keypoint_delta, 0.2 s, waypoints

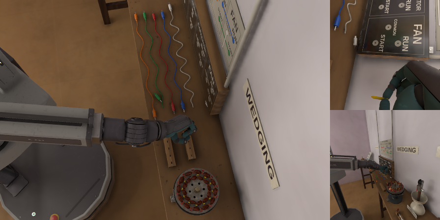R 91 1168 329, 63 67 -39, 56 -5 83, 0, tips 17 40 104, 20 53 103, 7 33 77, -8 29 69, -17 31 61. Base. Camera 1342, 0 94 35, 100 0 0

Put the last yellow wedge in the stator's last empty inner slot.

R491492465518500527512500530t500503499i500498499m500500500r500500499l500500501 B500500500
